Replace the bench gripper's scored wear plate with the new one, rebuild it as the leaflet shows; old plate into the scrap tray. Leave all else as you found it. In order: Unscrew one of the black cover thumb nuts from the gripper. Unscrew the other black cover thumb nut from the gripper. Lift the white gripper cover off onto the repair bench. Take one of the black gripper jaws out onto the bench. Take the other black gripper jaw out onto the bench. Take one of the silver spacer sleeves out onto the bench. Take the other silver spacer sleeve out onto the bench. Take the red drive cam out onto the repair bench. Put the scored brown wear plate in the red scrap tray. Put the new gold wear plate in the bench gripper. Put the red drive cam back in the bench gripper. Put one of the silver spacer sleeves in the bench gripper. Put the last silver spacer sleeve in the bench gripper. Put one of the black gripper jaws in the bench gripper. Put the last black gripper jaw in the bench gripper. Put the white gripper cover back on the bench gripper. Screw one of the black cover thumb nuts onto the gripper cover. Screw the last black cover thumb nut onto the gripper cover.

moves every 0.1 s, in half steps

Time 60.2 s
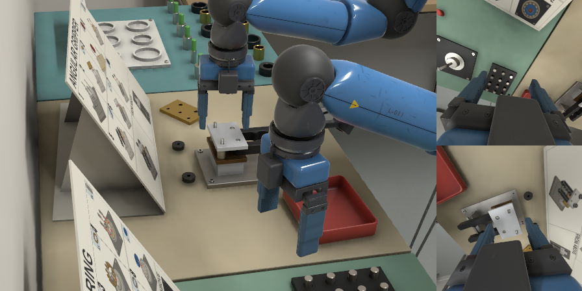C531 R509666543500600500401500488068e583618569 L528652450500600500455500589094e603617467

R512534507500478500500
R502524502500494500500
R500514500
R500508500500500500460
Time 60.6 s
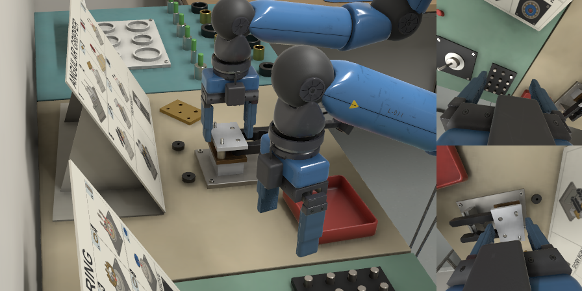C531 R510672544500600500403500477068e585619570 L528652450500600500455500589094e603617467

R500504500500500500460
R500500500500500500460
R500498500
R502500500500500500460
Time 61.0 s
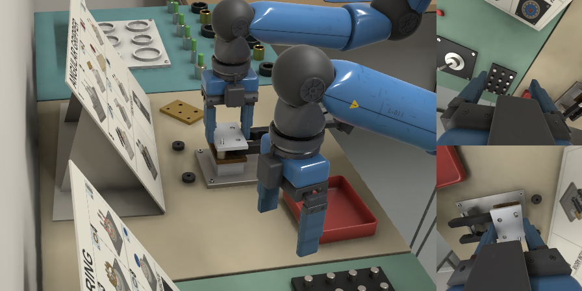C531 R510673544500600500403500477057e585619570 L528652450500600500455500589094e603617467

R500500500500500500490
R500500500500500500490
R500498500500502500490
hold
hold
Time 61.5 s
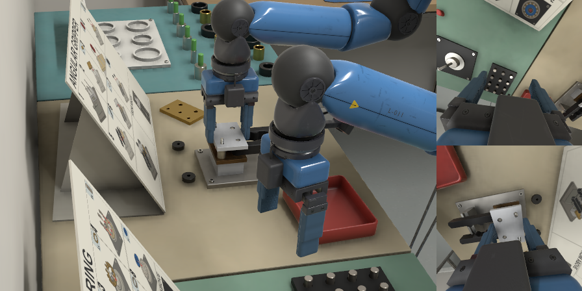C531 R510673544500600500402500478057e585619570 L528652450500600500455500589094e603617467

hold
hold
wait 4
R502492500
R502484500
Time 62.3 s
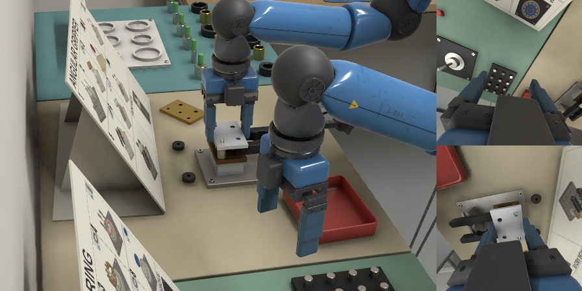C531 R510672544500600500402500478057e585619570 L528652450500600500455500589094e603617467

R502474500
R502464498
R505460482
R508462462
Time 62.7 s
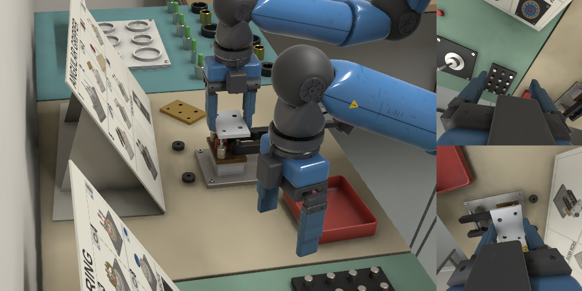C531 R511664542500600500402500478057e585618569 L528652450500600500455500589094e603617467

R512480439
R517504419
R519526415
R517542421
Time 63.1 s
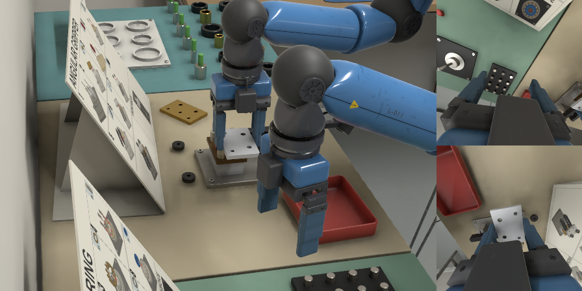C531 R514667524500600501402501478057e584617564 L528652450500600500455500589094e603617467

R514558433
R511568447
R508568466
R503562484
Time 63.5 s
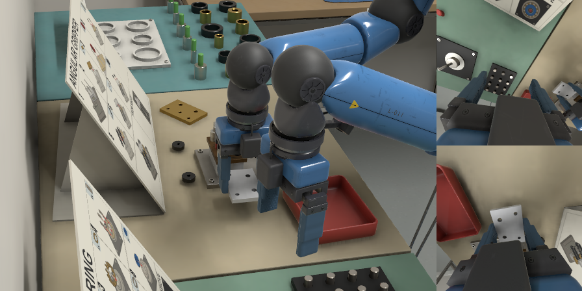C531 R517682514501600501402501478057e583615559 L528652450500600500455500589094e603617467

R502552494
R502540500
R500526500
R500514500500498502515
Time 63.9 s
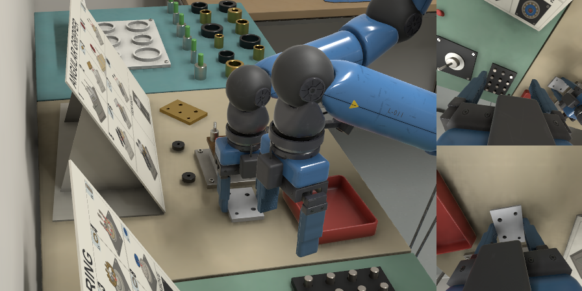C531 R517690514500600500402500478057e582615558 L528652450500600500455500589094e603617467

R500504500500498502511
R500500502500500500500
hold
R500500500
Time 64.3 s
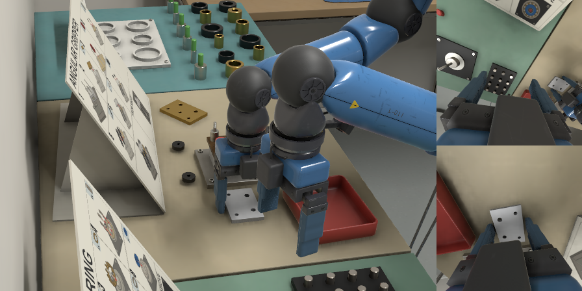C531 R517690514500600500403500478068e581615558 L528652450500600500455500589094e603617467

hold
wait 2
R500486500
R500472500500502500460
R502460502500510500500
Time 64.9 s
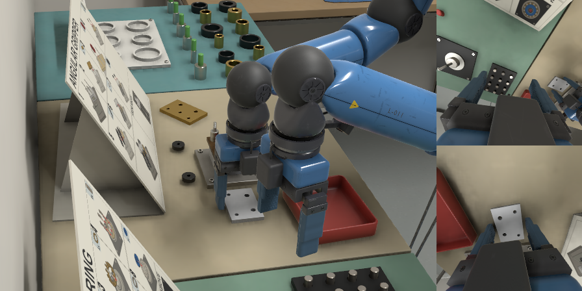C531 R517687514500600500402500478068e582615558 L528652450500600500455500589094e603617467

R504452508500522500500
R505438522500546500500
R506428538500568500500
R509436557500582500500
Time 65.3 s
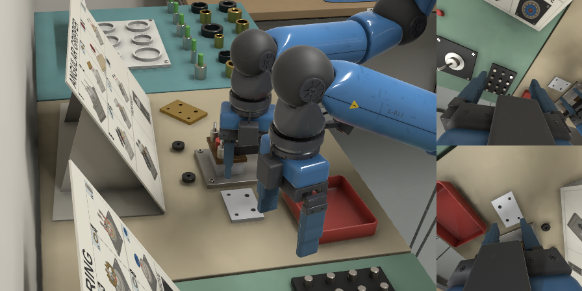C531 R517676517499600500400499504047e585617561 L528652450500600500455500589094e603617467

R514452571500590498500
R515470581500594498500
R515486587500596498500
R515502591500592500500
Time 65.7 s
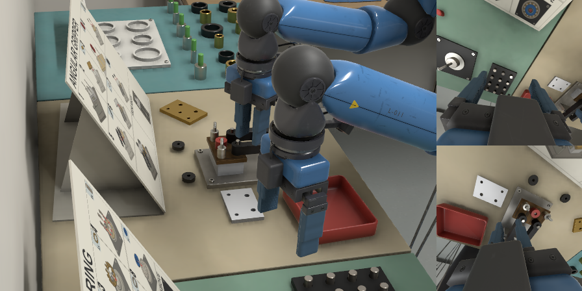C531 R520666536500600499433500574028e592621570 L528652450500600500455500589094e603617467

R515512589502582500500
R512524573502562498500
R509532553500540500500
R506536526500520500500
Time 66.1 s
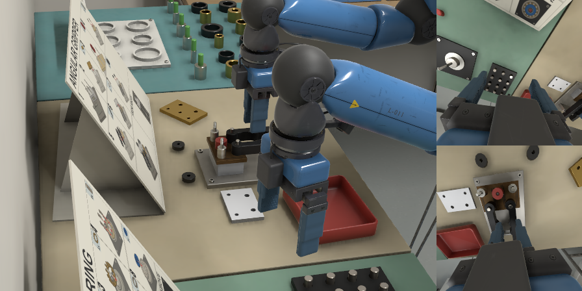C531 R523670551500600500473500596028e599623575 L528652450500600500455500589094e603617467

R502534508
R500526500
R500516500502498500472
R500506500
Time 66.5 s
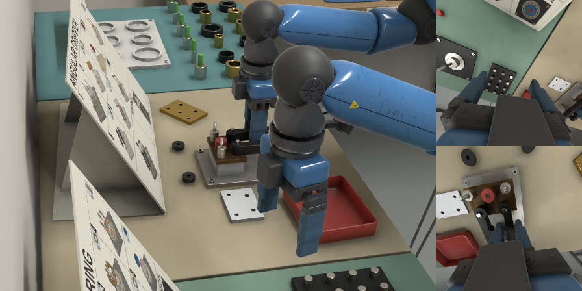C531 R523677553500600500478500598028e599623576 L528652450500600500455500589094e603617467

hold
hold
hold
hold
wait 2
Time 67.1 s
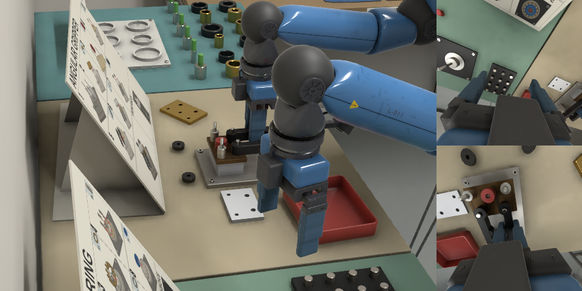C531 R523677553500600500477500597019e599623576 L528652450500600500455500589094e603617467

R500494500
R500490500
R500484500
R500476500
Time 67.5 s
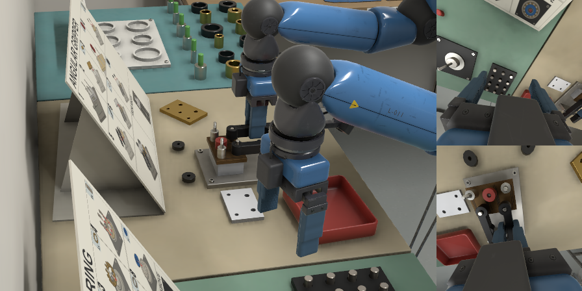C531 R523674553500600500477500597019e599623576 L528652450500600500455500589094e603617467

R500468500
R502466502
R505476520
R507496545
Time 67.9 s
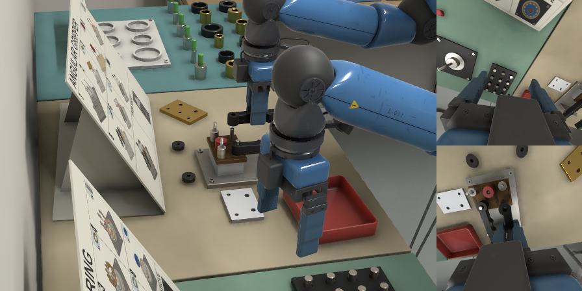C531 R523669555500600500477500597019e599623576 L528652450500600500455500589094e603617467

R512526567
R513552579
R512566571
R509566553
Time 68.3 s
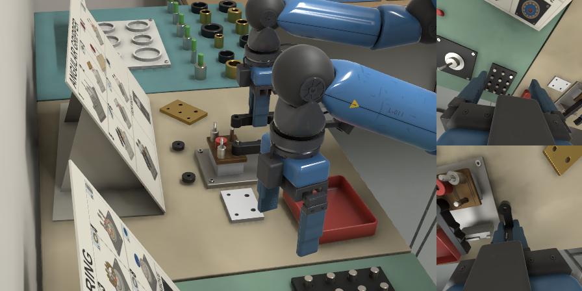C531 R526680572501600500478500597019e605624579 L528652450500600500455500589094e603617467

R506556526
R502542506
R500526500
R500514500500500502514
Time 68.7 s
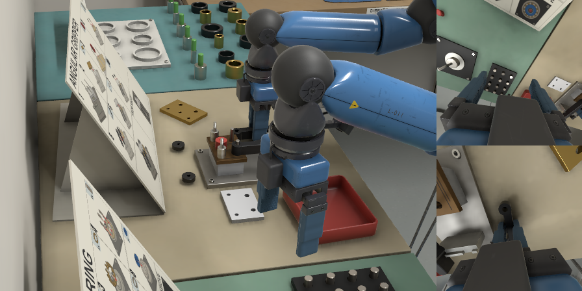C531 R526689574500600500477500597019e606624580 L528652450500600500455500589094e603617467

R500506500500500500509
hold
hold
hold
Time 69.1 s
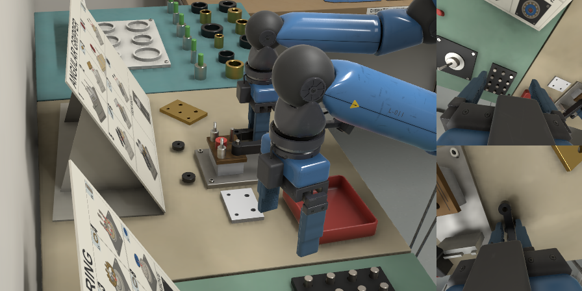C531 R526689574500600500477500597028e606624580 L528652450500600500455500589094e603617467

hold
hold
hold
R502490500
R500482500
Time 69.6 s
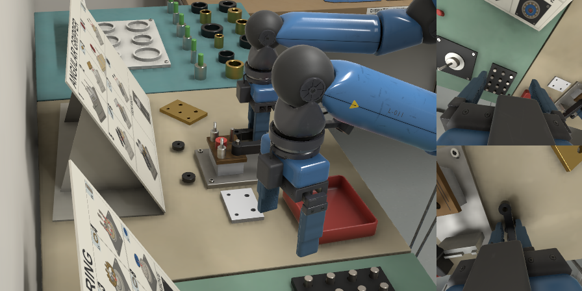C531 R526689574500600500477500597028e606624580 L528652450500600500455500589094e603617467

R500476500
R500468498
R501456484
R500448466
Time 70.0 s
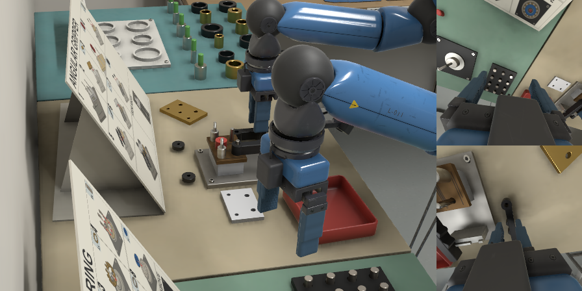C531 R526681572500600500477500597028e606624580 L528652450500600500455500589094e603617467

R498446440
R497452418498500500500
R496464406
R498476404
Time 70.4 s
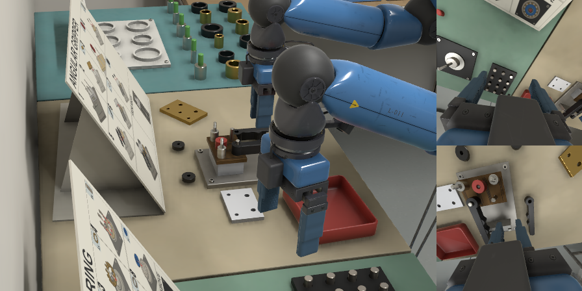C531 R526671555500600500477500597028e602623577 L528652450500600500455500589094e603617467

R497496420
R497514442
R500526470
R500530492
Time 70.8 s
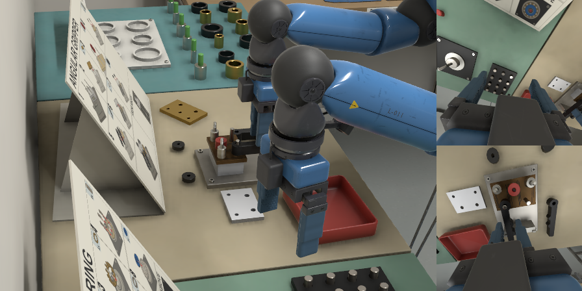C531 R525673542500600500477500597028e598623573 L528652450500600500455500589094e603617467

R500524500
R502516500
R502508500
hold
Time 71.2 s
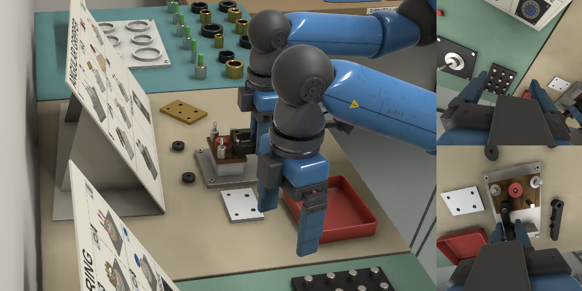C531 R526677542500600500477500597028e599623574 L528652450500600500455500589094e603617467

hold
R500500500500500500472
hold
hold
R500498500
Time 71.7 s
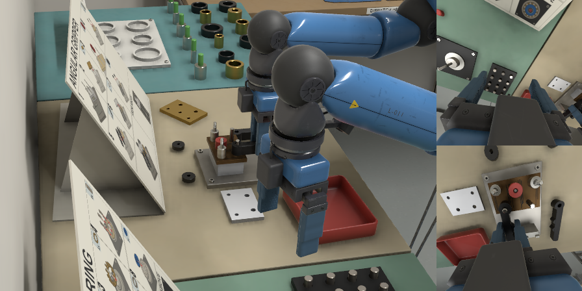C531 R526677542500600500477500597020e599623574 L528652450500600500455500589094e603617467

hold
hold
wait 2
R500494500
R500490500
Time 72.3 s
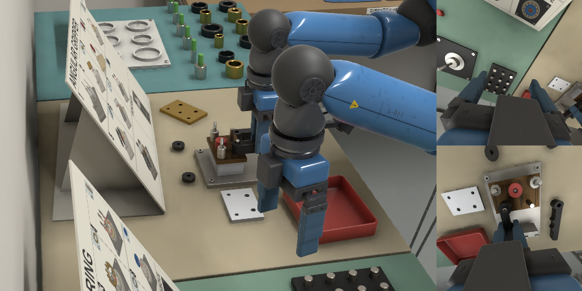C531 R526676542500600500477500597019e599623574 L528652450500600500455500589094e603617467

R500484500
R500476500
R500468500
R504464500500498500500
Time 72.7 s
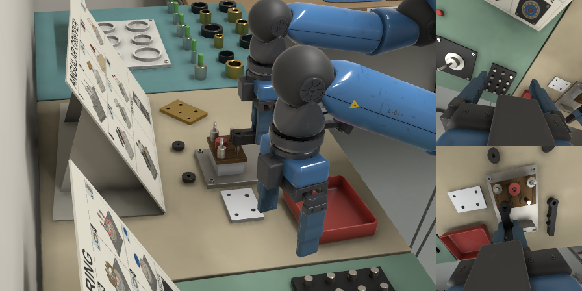C531 R526670542500600500477500597019e598623573 L528652450500600500455500589094e603617467

R522472505500480500500
R543488511500456500500
R559508514500428500500
R565524514500406500500
